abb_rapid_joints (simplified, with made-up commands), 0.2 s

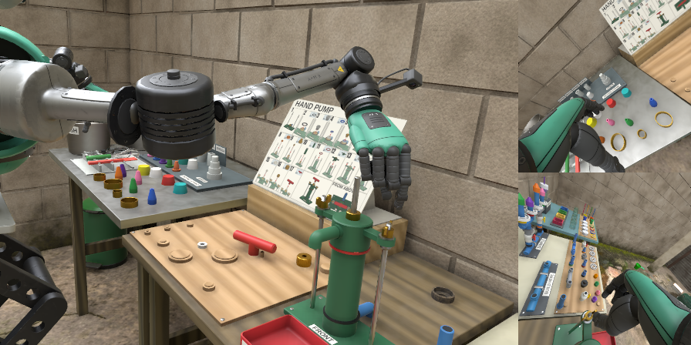R joints 93 57 -75 65 41 -114 115, 534 -563 290, 11 -14 -98, -47 -88 7, 18, tips 17 24 124, 15 69 126, 7 44 74, -10 40 66, -22 39 59. L joints -9 55 34 138 59 -90 23, 384 349 242, 0 0 -100, -100 0 0, 96, tips 15 12 123, 21 -106 124, 4 -106 125, -12 -107 122, -28 -104 102. Torso joints 262. Camera -24 -956 501, 58 77 -27, 81 -59 6
T_ROB_R: MoveAbsJ [93.4,56.9,-75.0,65.3,41.0,-114.2,114.9], v10, fine, tool0;
T_ROB_R: g_MoveTo 17.6;
T_ROB_R: Set_thumb [16.8,23.9,124.4];
T_ROB_R: Set_index [15.1,69.5,125.7];
T_ROB_R: Set_middle [6.5,43.6,73.9];
T_ROB_R: Set_ring [-9.8,40.0,66.0];
T_ROB_R: Set_little [-21.6,38.7,59.3];
T_ROB_L: MoveAbsJ [-9.5,55.3,34.2,138.0,59.3,-90.4,23.4], v10, fine, tool0;
T_ROB_L: g_MoveTo 96.0;
T_ROB_L: Set_thumb [15.1,12.0,123.1];
T_ROB_L: Set_index [21.1,-105.7,124.2];
T_ROB_L: Set_middle [4.0,-106.2,125.3];
T_ROB_L: Set_ring [-12.5,-106.9,121.5];
T_ROB_L: Set_little [-28.1,-104.4,102.2];
Set_torso [262.2];

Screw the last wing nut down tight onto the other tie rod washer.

T_ROB_R: MoveAbsJ [95.5,62.0,-77.1,73.8,41.0,-111.8,108.6], v200, fine, tool0;
T_ROB_R: Set_thumb [15.2,24.2,124.4];
T_ROB_R: Set_index [14.4,69.6,125.7];
T_ROB_R: Set_middle [6.5,43.6,74.0];
T_ROB_R: Set_ring [-9.8,40.1,65.5];
T_ROB_R: Set_little [-21.4,38.7,59.3];
